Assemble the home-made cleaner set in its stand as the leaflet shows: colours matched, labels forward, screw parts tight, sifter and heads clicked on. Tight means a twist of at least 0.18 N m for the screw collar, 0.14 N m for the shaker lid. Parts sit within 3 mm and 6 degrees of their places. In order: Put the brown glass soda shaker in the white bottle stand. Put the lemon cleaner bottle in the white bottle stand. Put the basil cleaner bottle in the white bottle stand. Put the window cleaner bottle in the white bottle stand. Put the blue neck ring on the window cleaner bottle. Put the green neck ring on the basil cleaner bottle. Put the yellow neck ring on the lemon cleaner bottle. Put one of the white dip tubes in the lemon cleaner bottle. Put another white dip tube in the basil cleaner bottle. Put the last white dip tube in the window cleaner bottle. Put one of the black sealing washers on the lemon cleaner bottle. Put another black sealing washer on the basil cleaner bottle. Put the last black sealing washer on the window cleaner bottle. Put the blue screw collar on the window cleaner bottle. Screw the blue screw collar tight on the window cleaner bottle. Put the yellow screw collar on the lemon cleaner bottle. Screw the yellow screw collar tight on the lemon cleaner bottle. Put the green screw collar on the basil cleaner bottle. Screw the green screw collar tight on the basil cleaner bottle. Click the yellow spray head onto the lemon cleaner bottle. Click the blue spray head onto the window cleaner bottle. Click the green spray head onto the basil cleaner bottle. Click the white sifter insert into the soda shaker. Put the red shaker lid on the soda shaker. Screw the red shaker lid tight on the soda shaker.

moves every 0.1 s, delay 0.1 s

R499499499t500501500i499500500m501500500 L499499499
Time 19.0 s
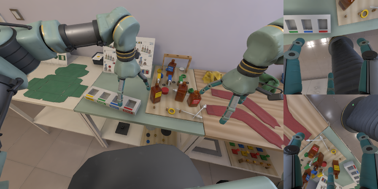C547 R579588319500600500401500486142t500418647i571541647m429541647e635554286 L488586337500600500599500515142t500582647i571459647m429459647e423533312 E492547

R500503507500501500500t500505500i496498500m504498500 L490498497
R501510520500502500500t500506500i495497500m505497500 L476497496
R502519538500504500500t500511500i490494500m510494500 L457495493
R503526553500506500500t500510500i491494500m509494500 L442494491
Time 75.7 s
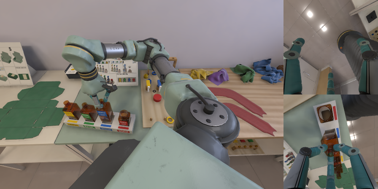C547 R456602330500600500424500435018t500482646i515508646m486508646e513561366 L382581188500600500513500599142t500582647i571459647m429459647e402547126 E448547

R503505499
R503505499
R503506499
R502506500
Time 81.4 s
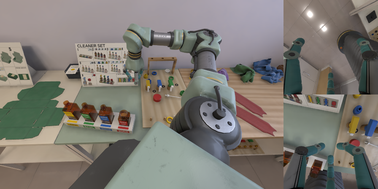C547 R495606379495599512599507487037t500474646i523513646m477513646e567552361 L382580188500600500513500599142t500582647i571459647m429459647e401547126 E448547

R540522547508434492500
R540523547508434492500
R540525546508435491500
R537524542508441491500
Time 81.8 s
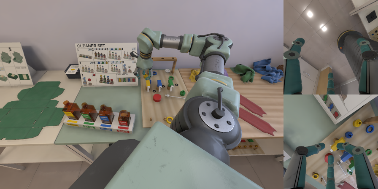C547 R507614394493599516583497556037t500474646i523513646m477513646e576554357 L381580188500600500513500599142t500582647i571459647m429459647e401547126 E448547

R530520534507451492500
R521514524505465494500
R512507513503480497500
hold
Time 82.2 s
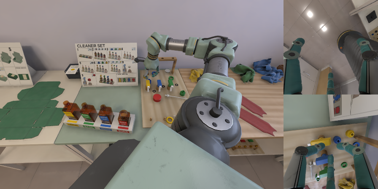C547 R515619404492598518549488586037t500474646i523513646m477513646e578555355 L381580188500600500513500599142t500582647i571459647m429459647e401547126 E448547

R502499500501497500500
hold
hold
hold
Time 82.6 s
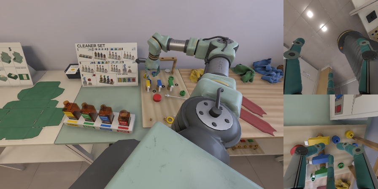C547 R515620404492598519547487587037t500474646i523513646m477513646e579555355 L381580188500600500513500599142t500582647i571459647m429459647e401547126 E448547

Rt500503502i498499502m502499502
Rt500527500i495499506m504498505
Rt500546492i493499507m506496508
Rt500551484i492499506m503497507
Rt500535484i493499503m506496503
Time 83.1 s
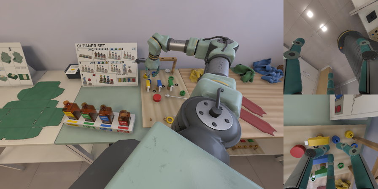C547 R515620404492598519547487587021t500507645i519514653m479512654e579555355 L381580188500600500513500599142t500582647i571459647m429459647e401547126 E448547

Rm505497500
Rt500507494i496498500
Ri498499500m502499500
hold
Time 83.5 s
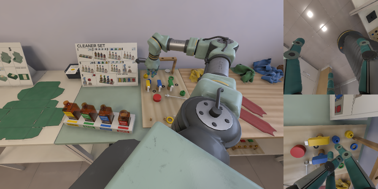C547 R515620404492598519547487587031t500533631i513512655m484508655e579555355 L381580188500600500513500599142t500582647i571459647m429459647e401547126 E448547

hold
hold
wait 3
Re497502502
Re498503501
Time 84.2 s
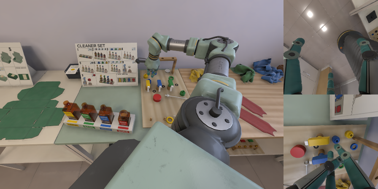C547 R515619404492598519547487587030t500534630i513512655m484508655e579555355 L381580188500600500513500599142t500582647i571459647m429459647e401547126 E448547

hold
Re498502501
Re498501501
Re498500501
Re498500501
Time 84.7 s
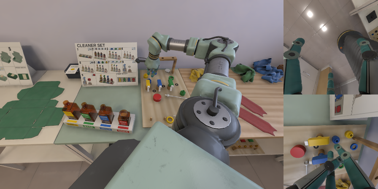C547 R515619404492598519547487587030t500534630i513512655m484508655e579555355 L381580188500600500513500599142t500582647i571459647m429459647e401547126 E448547

Re497500502
Re497500501
Re497501502
Re497501502
Re497501502
Re497502501
Re498501501
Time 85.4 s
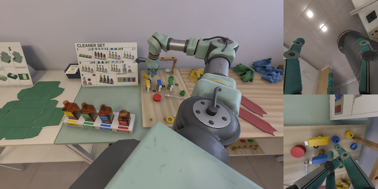C547 R515619404492598519547487587030t500534630i513512655m484508655e579555355 L381580188500600500513500599142t500582647i571459647m429459647e401547126 E448547

Re498501501
Re498501501
hold
Re497501501
Re497502501
hold
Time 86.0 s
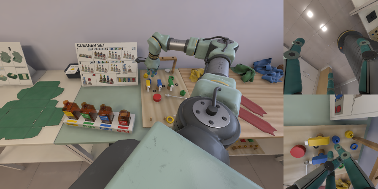C547 R515619404492598519547487587030t500534630i513512655m484508655e579555355 L381580188500600500513500599142t500582647i571459647m429459647e401547126 E448547

hold
hold
hold
hold
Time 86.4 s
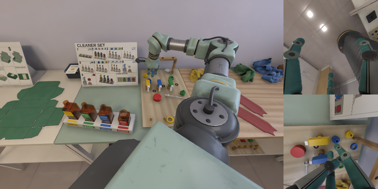C547 R515619404492598519547487587030t500534630i513512655m484508655e579556355 L381580188500600500513500599142t500582647i571459647m429459647e401547126 E448547

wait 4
Re498505501 Le498499501
hold
hold
hold
Re497500501
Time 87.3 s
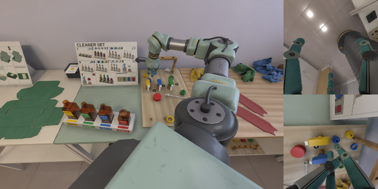C547 R515618404492598519547487587030t500534630i513512655m484508655e579556355 L381579188500600500513500599142t500582647i571459647m429459647e401546126 E448547

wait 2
Re497500501
Re497500501
Re497502501
Re497502501
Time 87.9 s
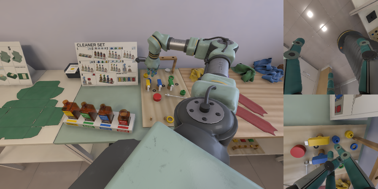C547 R515618404492598519547487587030t500534630i513512655m484508655e579556355 L381579188500600500513500599142t500582647i571459647m429459647e401546126 E448547

Re497501501
Re497502501
Re497502501
R500498500
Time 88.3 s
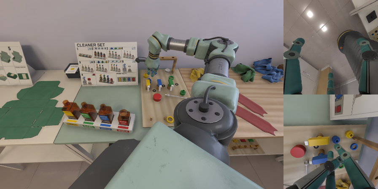C547 R515618404492598519547487587030t500534630i513512655m484508655e579556355 L381579188500600500513500599142t500582647i571459647m429459647e401546126 E448547

Re493556498 Le498499501
Re491565497
R502500498e490571496
hold
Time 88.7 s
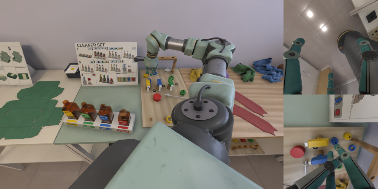C547 R511616405492598520543485589030t500534630i513512655m484508655e576559357 L381579188500600500513500599142t500582647i571459647m429459647e401546126 E448547

hold
hold
hold
hold
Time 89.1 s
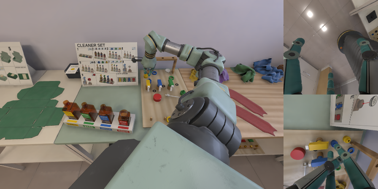C547 R512618404492598519544486589030t500534630i513512655m485508655e576571355 L382580188500600500513500599142t500582647i571459647m429459647e402546126 E448547

hold
R510505510507502502500e510504493
R512511523515501505500e517506488
R518519538525501509500e524521478
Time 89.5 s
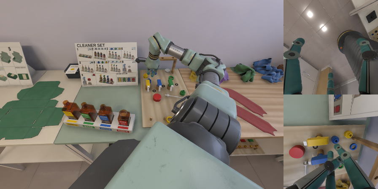C547 R516620407490597524548483586030t500534630i513512655m485508655e579575353 L381580188500600500513500599142t500582647i571459647m429459647e401546126 E448547

R523523546530501512500e525539469
R525523549532501513500e520550465
R526522546530501513500e512554465
R522519540527501511500
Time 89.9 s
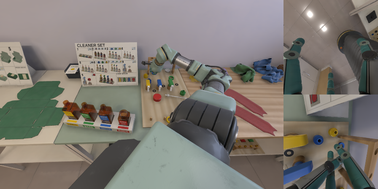C547 R522627423478582553552464577030t500534630i513512655m485508655e585588343 L381580188500600500513500599142t500582647i571459647m429459647e401546126 E448547

R517516532522501509500
R512512524517501506500
R508508517513501504500
R505504510
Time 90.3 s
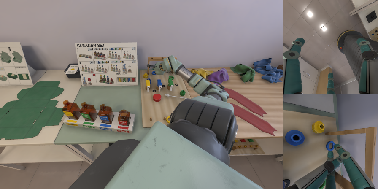C547 R527632433473567569556453568030t500534630i513512655m485508655e585600336 L381580189500600500513500599142t500582647i571459647m429459647e401546126 E448547

hold
hold
hold
hold
hold
